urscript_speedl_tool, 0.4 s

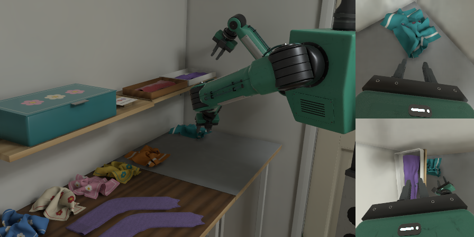R 197 251 1896, -39 80 46, 79 55 -28, 20. L 147 626 1831, -14 80 58, 98 1 21, 44. Base. Camera 689, 1 30 96, 100 -3 0

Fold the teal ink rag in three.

speedl(in_tool([0.000, 0.000, 0.000, 0.00, 0.00, 0.00]), a=5) # right
rq_move(208) # right
speedl(in_tool([0.002, 0.000, 0.010, 0.00, 0.00, 0.00]), a=5) # left
rq_move(152) # left
set_base([0.000, 0.000, 0.000])
